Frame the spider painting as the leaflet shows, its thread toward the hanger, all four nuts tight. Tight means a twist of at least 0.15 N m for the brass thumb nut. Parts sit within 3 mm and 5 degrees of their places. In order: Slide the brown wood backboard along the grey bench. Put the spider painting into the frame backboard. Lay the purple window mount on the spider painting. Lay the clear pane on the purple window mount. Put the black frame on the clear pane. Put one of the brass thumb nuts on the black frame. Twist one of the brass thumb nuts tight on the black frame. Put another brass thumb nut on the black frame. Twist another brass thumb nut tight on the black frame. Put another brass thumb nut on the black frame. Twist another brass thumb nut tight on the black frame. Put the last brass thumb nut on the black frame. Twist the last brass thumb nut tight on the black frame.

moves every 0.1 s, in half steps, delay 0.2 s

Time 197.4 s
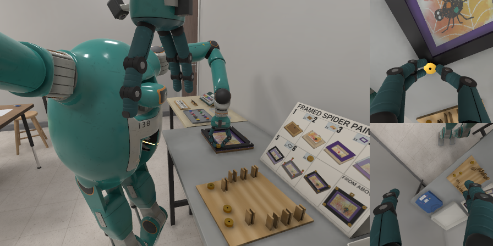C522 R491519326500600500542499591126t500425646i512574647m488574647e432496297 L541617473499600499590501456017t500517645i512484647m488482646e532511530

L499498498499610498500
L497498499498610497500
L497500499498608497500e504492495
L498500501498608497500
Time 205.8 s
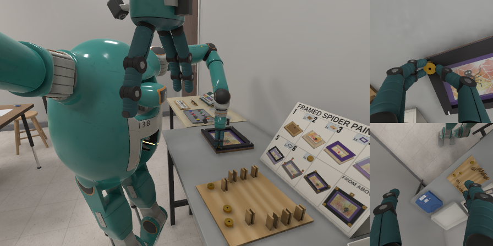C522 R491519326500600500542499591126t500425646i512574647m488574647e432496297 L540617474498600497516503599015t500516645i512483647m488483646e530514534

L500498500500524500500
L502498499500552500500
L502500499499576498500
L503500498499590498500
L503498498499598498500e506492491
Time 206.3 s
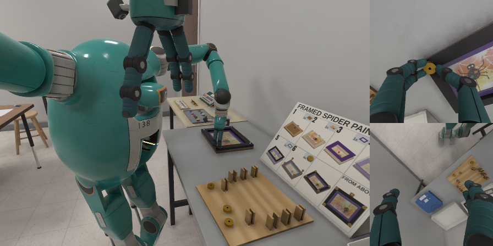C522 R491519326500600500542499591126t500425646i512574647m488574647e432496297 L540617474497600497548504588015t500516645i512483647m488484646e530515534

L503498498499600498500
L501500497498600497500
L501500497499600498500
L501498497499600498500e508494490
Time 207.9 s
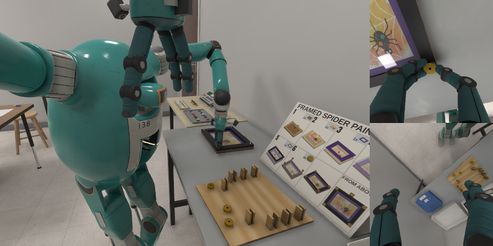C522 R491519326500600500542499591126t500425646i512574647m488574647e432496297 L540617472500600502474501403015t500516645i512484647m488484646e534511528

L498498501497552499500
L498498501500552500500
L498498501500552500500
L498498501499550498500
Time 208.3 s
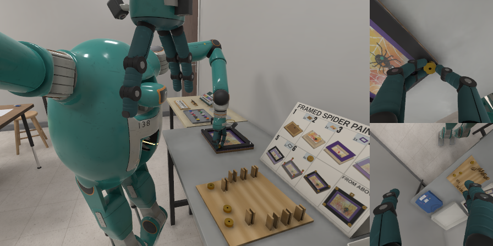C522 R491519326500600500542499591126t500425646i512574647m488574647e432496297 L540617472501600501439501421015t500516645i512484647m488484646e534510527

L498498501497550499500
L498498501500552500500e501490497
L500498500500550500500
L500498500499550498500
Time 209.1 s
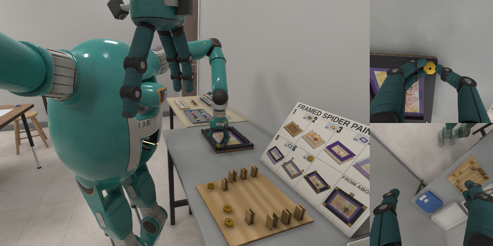C522 R491519326500600500542500591126t500425646i512574647m488574647e432496297 L539617473501600499401501485015t500516645i512484647m488484646e534508527

L500498500500550500500t500484493
L499498503499550498500
L499498503499552498500
L499498503500552500500
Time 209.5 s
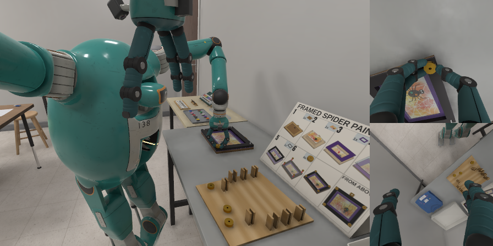C522 R491519326500600500542499591126t500425646i512574647m488574647e432496297 L539617473501600498403502523016t500516645i512483647m488483647e534507527

L501500502500550500500
L501498502500550500500e503490493
L501498502500552500500
L501500502499552498500e498502504
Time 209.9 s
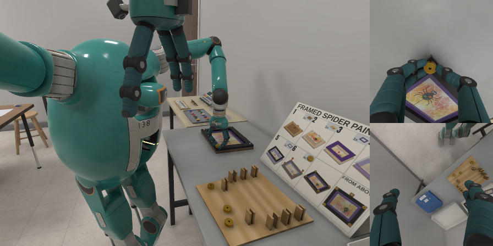C522 R491519326500600500542499591126t500425646i512574647m488574647e432496297 L539617473500600498418502558016t500516645i512483647m488484647e534506526

L503498501497550499500
L501498502500550500500
L501498502500552500500
L500498500499552498500
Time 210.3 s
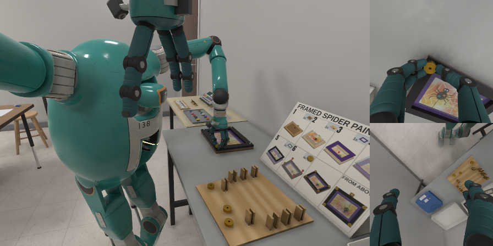C522 R491519326500600500542500591126t500425646i512574647m488574647e432496297 L540617473500600497446502584016t500516645i512483647m488484647e534506527

L502498499499548498500
L500498500500530500500
hold
L500498500500502500500
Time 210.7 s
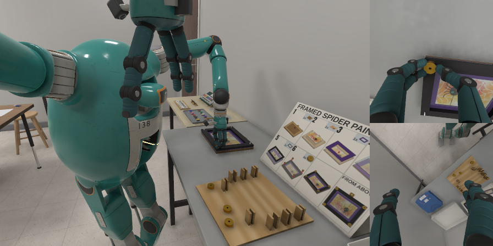C522 R491519326500600500542500591126t500425646i512574647m488574647e432496297 L540617473499600497475503597016t500516645i512483647m488484647e534505526

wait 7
Lt500492497i500508497m500506498
Lt500501500i500501500m500501500
Lt500501500i500498500m500498500
L500498500t500502500i500497500m500497500
Lt500503500i500496500m500496500
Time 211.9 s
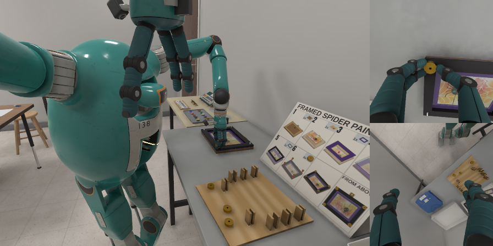C522 R491519326500600500542499591126t500425646i512574647m488574647e432496297 L540617473499600497476503597019t500518645i512482647m488482647e534505526

Lt500505500i500495500m500495500
Li500497499m500497499
Lt500502500
hold
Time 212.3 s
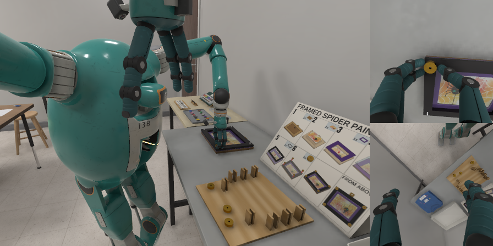C522 R491519326500600500542499591126t500425646i512574647m488574647e432496297 L540617473499600497476503597028t500523645i512478647m488478647e534505526

hold
L500498500500486500500
L500494500501464502500
L497492499501438502500
L497494499501412502500
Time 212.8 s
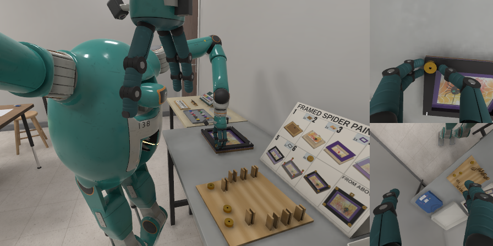C522 R491519326500600500542499591126t500425646i512574647m488574647e432496297 L540617473499600497469503595029t500523645i512477646m488478646e534505527

L497496499501398502500
L499498498502394503500e500504500
L501500497504392502500
L501500497504392502500
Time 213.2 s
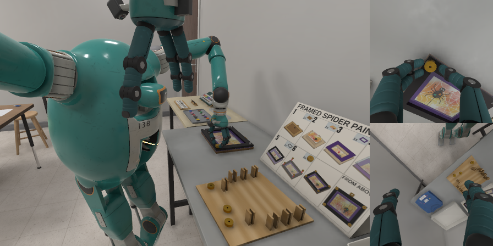C522 R491519326500600500542499591126t500425646i512574647m488574647e432496297 L539615473500600497417501556029t500523645i512477646m488478646e533507529

L499502498501392502500
L501500497501394502500e499506503
L501500497501392502500
L501502497503392501500
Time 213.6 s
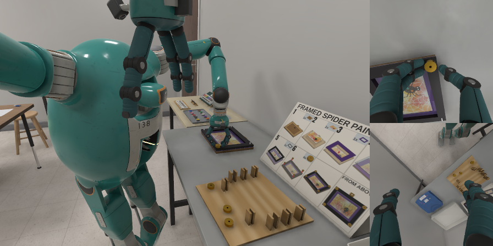C522 R491519326500600500542499591126t500425646i512574647m488574647e432496297 L539616473500600499402500480029t500523645i512477646m488478646e533509529

L500506500504392502500e505506497
L503504498502394503500
L503504498501418502500
L500502500500458500500
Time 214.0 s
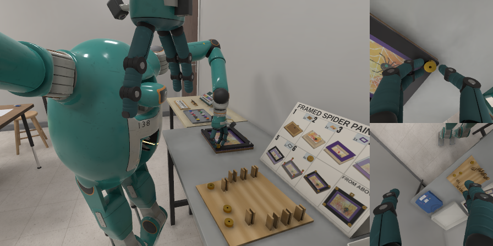C522 R491519326500600501542499591126t500425646i512574647m488574647e432496297 L539616473499600501446500416029t500523645i512477646m488478646e534510528

hold
hold
hold
hold
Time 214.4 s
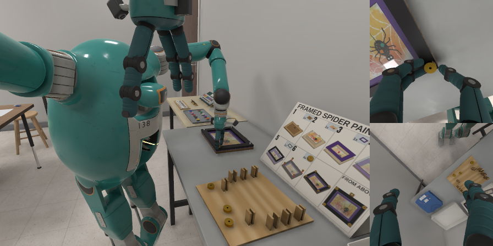C522 R491519326500600500542499591126t500425646i512574647m488574647e432496297 L540616472499600501471500404029t500523645i512477646m488478646e533511529

hold
L498502501
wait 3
L502500499t500498500i500501500
L502502496t500494498i500505499m500504499
Lt500496500i500505500m500504500
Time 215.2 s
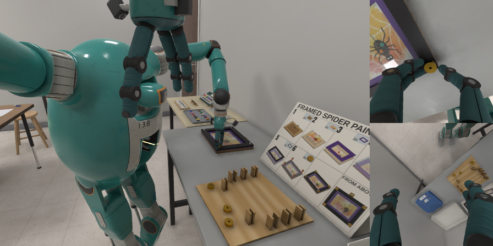C522 R491519326500600500542499591126t500425646i512574647m488574647e432496297 L539617472499600501471500404029t500523645i512477646m488478646e533511529

Lt500496500
Lt500498501i500504501m500498501
Lt500497500i500504500
Lt500499500i500501500m500501500
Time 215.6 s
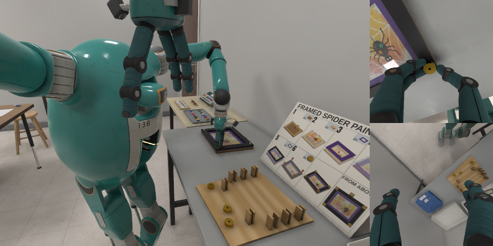C522 R491519326500600500542499591126t500425646i512574647m488574647e432496297 L540617472499600501471500404020t500518645i512482647m488479647e534511528

Lt500491497i500508497m500509498
Lt500485494i500513495m500514496
Lt500485493i500513495
Lt500484493i500513495m500513496
Li500513495
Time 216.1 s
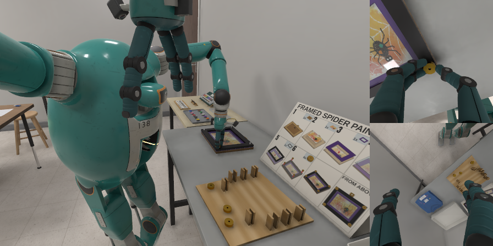C522 R491519326500600500542499591126t500425646i512574647m488574647e432496297 L540617472499600501471500404016t500516645i512484646m488481646e534511528

hold
hold
L500500500500522500500
L498500501500542500500
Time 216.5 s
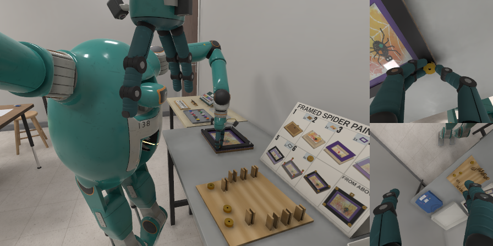C522 R491519326500600500542499591126t500425646i512574647m488574647e432496297 L540617472499600501471500404016t500516645i512484646m488482646e534511528

L497498499499550498500
L497498499499552498500
L498500501499552498500
L498500501499552498500e501492497
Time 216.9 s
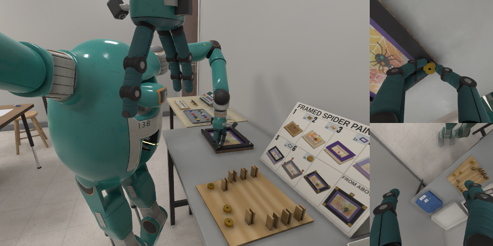C522 R491519326500600500542499591126t500425646i512574647m488574647e432496297 L539617472500600501440500420016t500516645i512484646m488482646e534511528

L498498501498552501500
L498500501498552501500
L498500501499550498500
L498498501499550498500
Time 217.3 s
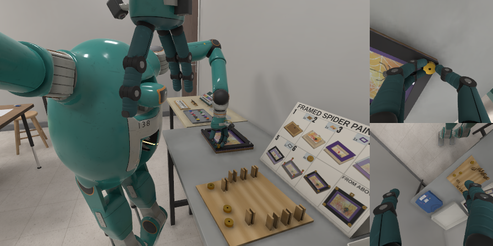C522 R491519326500600500542499591126t500425646i512574647m488574647e432496297 L539617472500600500415500448016t500516645i512484646m488482646e534510528

L500498500499550498500
L500500500499552498500e502492496
L500500500499552498500
L500498500499552498500
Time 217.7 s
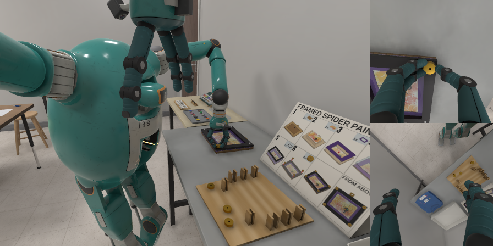C522 R491519326500600500542499591126t500425646i512574647m488574647e432496297 L539617472501600499401501484016t500516645i512484646m488482646e534509528

L500498500499550498500t500483493i500514495m500513496
L499500503500550500500t500484493i500513495
L499498503500552500500
L498498501500552500500
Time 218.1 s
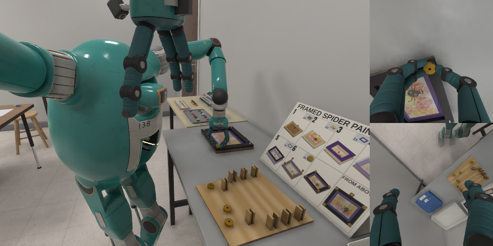C522 R491519326500600500542499591126t500425646i512574647m488574647e432496297 L539617473501600499402501522016t500516645i512484646m488482647e534508528

L500500500499550498500e501492497
L501500502497550499500
L501498502497552499500
L501500502500552500500
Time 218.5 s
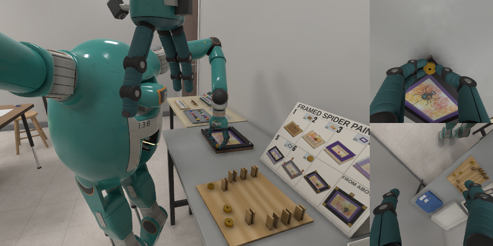C522 R491519326500600500542500591126t500425646i512574647m488574647e432496297 L539617473501600497418502557016t500516645i512484646m488482647e534507527

L501498502500552500500
L501498502499552498500
L501500502499550498500e503488493
L500498500499550498500
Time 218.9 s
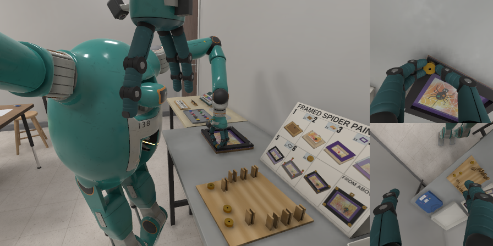C522 R491519326500600500542499591126t500425646i512574647m488574647e432496297 L539617473500600497445502584016t500516645i512484646m488482647e534506527

L500498500499550498500
L500498500499548498500
L500498500500530500500
L500498500500512500500
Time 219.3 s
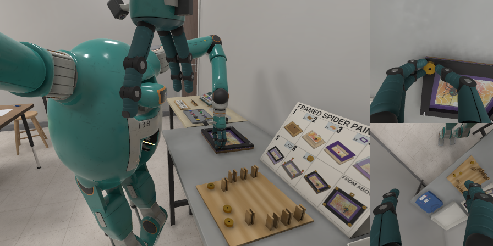C522 R491519326500600500542500591126t500425646i512574647m488574647e432496297 L539617473500600496479503598016t500516645i512484646m488482647e534505526

hold
hold
hold
hold
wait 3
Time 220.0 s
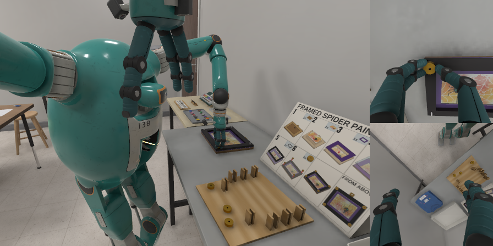C522 R491519326500600500542499591126t500425646i512574647m488574647e432496297 L539617473499600496484503599019t500518645i512482647m488481647e534505526

Lt500492497i500507498m500507498
Lt500501500i500501500m500501500
Lt500502500i500499500m500499500
L500498500t500502500i500497500m500497500
Lt500503500i500496500m500496500
hold
Lt500503500i500497500
hold
Lt500502500
Lt500502500m500500499
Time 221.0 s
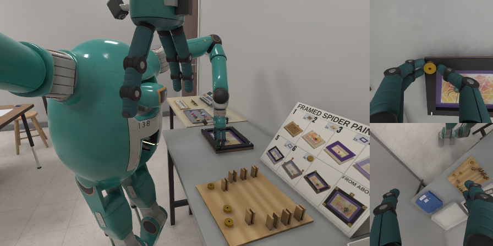C522 R491519326500600500542499591126t500425646i512574647m488574647e432496297 L539617473499600496484503599027t500522645i512478647m488477647e534504526

L500498500500486500500
L499494498501462502500
L497492499501436502500
L499494498501410502500
L499498498501396502500e498506504
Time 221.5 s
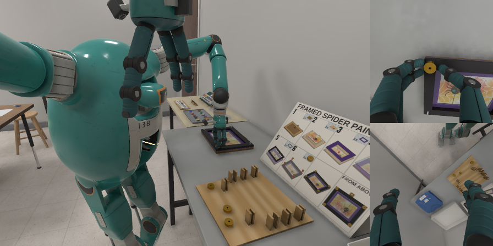C522 R491519326500600500542499591126t500425646i512574647m488574647e432496297 L539616473499600497466503594029t500523645i512478647m488477646e533505527

L499500498501392502500
L498500497501390502500
L499502498502390503500e503508501
L501500497499390503500
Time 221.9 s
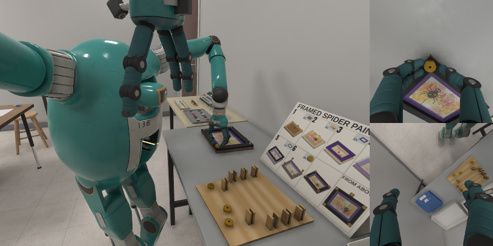C522 R491519326500600500542499591126t500425646i512574647m488574647e432496297 L539615473501600498410502544029t500523645i512478647m488477646e533507528

L502498496501390502500
L502500499501390502500e500508500
L502504499501392502500
L503504498502390503500
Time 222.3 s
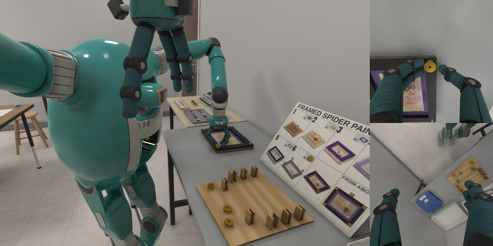C522 R491519326500600500542499591126t500425646i512574647m488574647e432496297 L539615472501600499406501465029t500523645i512478647m488477646e533509529

L502506499502390503500e503510498
L502504499501416502500
L502500499500458500500
hold
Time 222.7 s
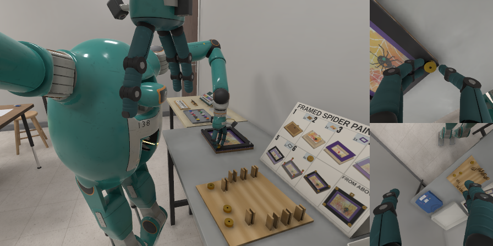C522 R491519326500600500542499591126t500425646i512574647m488574647e432496297 L539616472500600501459501409029t500523645i512478647m488477646e534511528

hold
hold
hold
hold
L501502502
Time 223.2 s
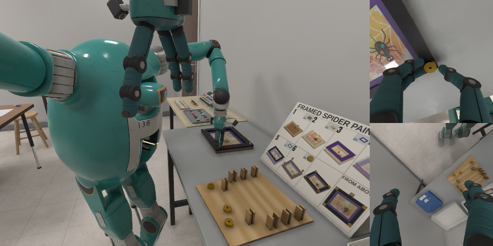C522 R491519326500600500542499591126t500425646i512574647m488574647e432496297 L540616472500600501469501405029t500523645i512478647m488477646e534511529

hold
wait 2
L501502497t500499500i500502499m500501500
Lt500494498i500506498m500504499
L501502497t500496500i500505500m500504500
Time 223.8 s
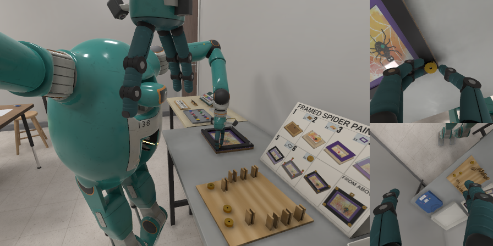C522 R491519326500600500542499591126t500425646i512574647m488574647e432496297 L540617472500600501469501405029t500523645i512478647m488477646e534511528

Lt500497501m500504501
Lt500498501i500503501m500503501
Lt500497501i500505500m500498500
Lt500495500i500501500
Lt500495498i500504498m500506498
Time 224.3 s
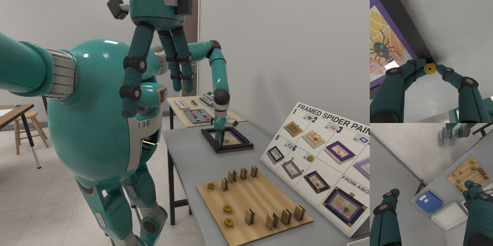C522 R491519326500600500542499591126t500425646i512574647m488574647e432496297 L540617472500600501469501405020t500518646i512483647m488480647e534511528

Lt500487494i500511495m500513496
Lt500487494i500513495m500514496
Lt500486493i500513495m500513496
Lt500485493i500513495m500514496
Lt500484493i500513495
Lm500514495
L500500500500504500500t500483493i500514495m500515495
L497500499500520500500t500483492
L497500499499540498500t500482492i500515495
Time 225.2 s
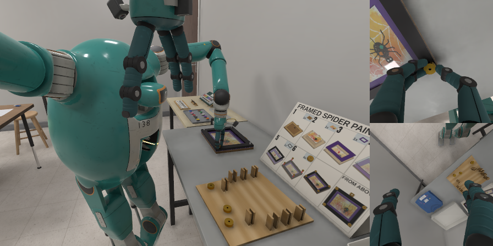C522 R491519326500600500542499591126t500425646i512574647m488574647e432496297 L540617472500600501468501405016t500516645i512485646m488482646e534511528

L497500499499550498500
L497500499500552500500
L498500501500552500500
L498500501497550499500e501490497
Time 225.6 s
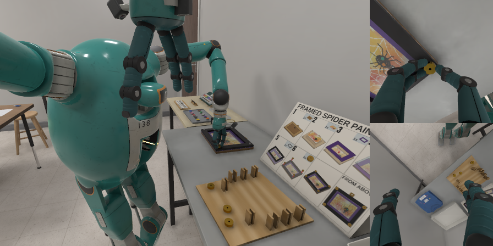C522 R491519326500600500542499591126t500425646i512574647m488574647e432496297 L540617472501600501439501421016t500516645i512485646m488482646e534511528

L498500501497550499500
L498500501500552500500
L498500501500552500500
L498500501499552498500
